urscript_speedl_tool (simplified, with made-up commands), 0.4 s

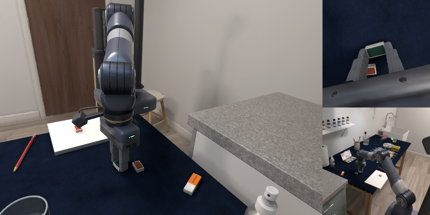R -84 337 398, 1 100 0, -66 1 75, 31. Camera 1137, 3 40 92, 100 -8 0

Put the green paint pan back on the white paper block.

speedl(in_tool([-0.006, 0.075, -0.073, -0.01, 0.00, 0.03]), a=5)
rq_move(197)
